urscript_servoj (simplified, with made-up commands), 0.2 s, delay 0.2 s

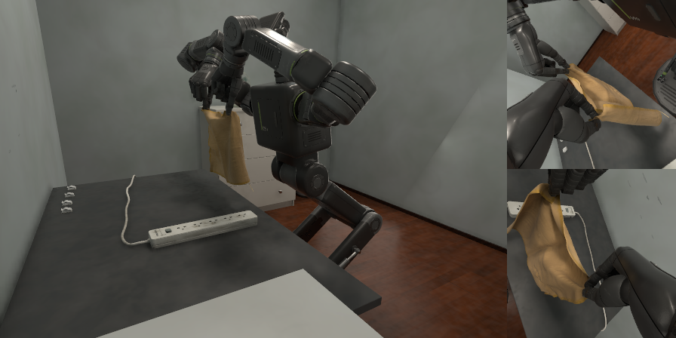R joints 139 32 -84 125 -76 83 -123, 336 -43 1054, -2 -20 -98, 80 59 -13, 0, tips 15 40 125, 16 53 126, 6 45 63, -10 43 56, -22 42 51. L joints 113 59 -65 122 -51 80 149, 334 141 1053, 16 -3 -99, 19 98 0, 0, tips 15 -39 124, 17 -53 125, 7 -45 62, -11 -43 56, -22 -42 51. Torso joints 182. Camera 676 952 1118, -45 -85 -26, -89 46 0
right: servoj([2.4332, 0.5581, -1.4741, 2.1818, -1.3286, 1.4414, -2.1409])
right: rq_move(255)
right: set_thumb([0.015, 0.040, 0.125])
right: set_index([0.016, 0.053, 0.126])
right: set_middle([0.006, 0.045, 0.063])
right: set_ring([-0.010, 0.043, 0.056])
right: set_little([-0.022, 0.042, 0.051])
left: servoj([1.9766, 1.0260, -1.1260, 2.1303, -0.8934, 1.3919, 2.5996])
left: rq_move(255)
left: set_thumb([0.015, -0.039, 0.124])
left: set_index([0.017, -0.053, 0.125])
left: set_middle([0.007, -0.045, 0.062])
left: set_ring([-0.011, -0.043, 0.056])
left: set_little([-0.022, -0.042, 0.051])
set_torso([0.182])

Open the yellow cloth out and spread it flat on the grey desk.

right: servoj([2.4558, 0.6801, -1.4872, 2.2940, -1.3128, 1.4662, -2.1293])
right: set_thumb([0.019, 0.073, 0.110])
right: set_index([0.023, 0.021, 0.109])
right: set_middle([0.006, 0.044, 0.064])
right: set_little([-0.021, 0.041, 0.052])
left: servoj([1.9919, 0.9175, -1.1650, 2.1831, -0.9639, 1.3054, 2.7562])
left: set_thumb([0.018, -0.066, 0.111])
left: set_index([0.021, -0.026, 0.111])
left: set_middle([0.007, -0.045, 0.063])
left: set_ring([-0.011, -0.042, 0.056])
left: set_little([-0.021, -0.042, 0.051])
